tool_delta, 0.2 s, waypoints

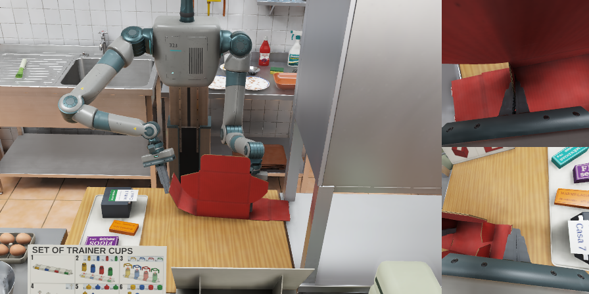R -184 1157 1518, 28 88 -39, -94 33 6, 0. L 162 1246 1521, -4 96 -29, -99 -1 10, 3. Base. Camera 1264, 2 53 85, 100 -3 0

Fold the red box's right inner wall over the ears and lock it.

R506457485491516495540 L496501510499500501501 B500500500
